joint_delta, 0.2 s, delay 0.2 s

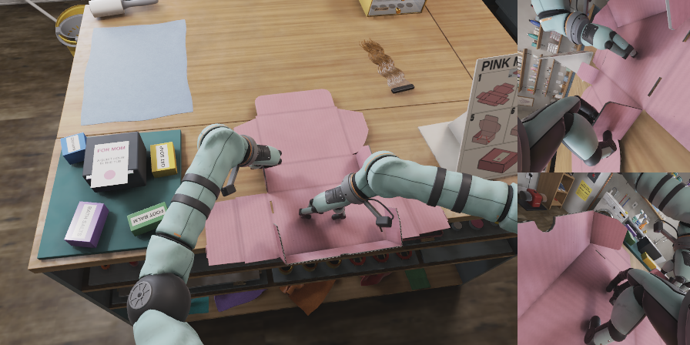R joints 86 36 -79 76 119 -54 -20, 550 13 861, 1 0 -100, 14 99 0, 30, tips 13 10 91, 13 69 91, 5 37 63. L joints 74 37 -45 57 110 -72 -51, 682 127 904, 36 1 -93, -7 100 -1, 0, tips 15 -29 91, 16 -40 91, 5 -38 57. Torso joints 211. Base. Camera 223 208 1606, 53 -8 -84, -13 -99 1

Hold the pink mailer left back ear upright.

R493496496495494505497503t505499500i499504502m500501500 L490556474611502514571500t502484491i503514488m500500497 B500500500
